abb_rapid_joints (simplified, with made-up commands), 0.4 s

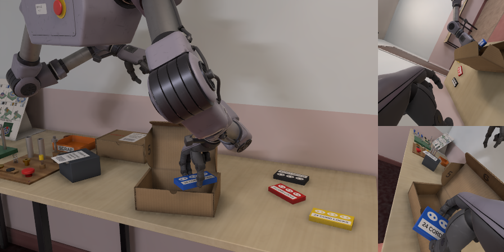R joints -45 42 114 -109 47 105, 163 -234 112, 0 -1 -100, 34 94 -1, 50, tips 15 16 124, 23 80 125, 5 80 125, -12 42 56, -28 40 51. L joints -10 34 134 -110 69 115, 332 127 335, 45 -18 -88, -6 97 -23, 41, tips 15 -8 118, 24 -84 120, 5 -44 74, -11 -40 66, -27 -38 59. Torso joints 587. Base. Camera -563 -856 533, 72 63 -27, 66 -75 -1
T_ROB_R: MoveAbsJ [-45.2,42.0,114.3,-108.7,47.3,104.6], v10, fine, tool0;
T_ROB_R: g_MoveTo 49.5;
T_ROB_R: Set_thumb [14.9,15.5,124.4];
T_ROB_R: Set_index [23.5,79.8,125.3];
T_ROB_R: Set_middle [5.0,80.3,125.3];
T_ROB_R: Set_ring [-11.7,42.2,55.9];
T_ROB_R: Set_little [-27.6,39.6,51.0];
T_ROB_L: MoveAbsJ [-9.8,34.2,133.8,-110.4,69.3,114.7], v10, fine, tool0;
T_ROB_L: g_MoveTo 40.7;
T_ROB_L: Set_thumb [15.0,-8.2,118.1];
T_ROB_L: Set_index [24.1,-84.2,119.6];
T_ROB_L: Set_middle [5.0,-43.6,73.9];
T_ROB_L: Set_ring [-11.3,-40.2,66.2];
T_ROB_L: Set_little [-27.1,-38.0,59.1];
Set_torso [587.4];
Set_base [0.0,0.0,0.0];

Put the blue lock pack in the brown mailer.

T_ROB_R: MoveAbsJ [-36.4,21.6,113.1,-125.3,61.4,104.7], v300, fine, tool0;
T_ROB_R: g_MoveTo 34.7;
T_ROB_R: Set_thumb [16.0,30.7,122.3];
T_ROB_R: Set_index [22.6,71.9,125.2];
T_ROB_R: Set_middle [5.0,72.4,123.9];
T_ROB_R: Set_ring [-11.5,41.4,56.4];
T_ROB_R: Set_little [-27.3,39.2,51.8];
T_ROB_L: MoveAbsJ [-9.9,34.2,133.8,-110.3,69.3,114.6], v10, fine, tool0;
T_ROB_L: g_MoveTo 40.4;
T_ROB_L: Set_thumb [14.9,-8.1,118.2];
T_ROB_L: Set_index [23.8,-83.8,119.6];
T_ROB_L: Set_middle [5.0,-43.5,73.8];
T_ROB_L: Set_ring [-11.1,-40.3,66.2];
T_ROB_L: Set_little [-26.9,-38.1,59.1];
Set_base [0.0,-0.1,0.0];
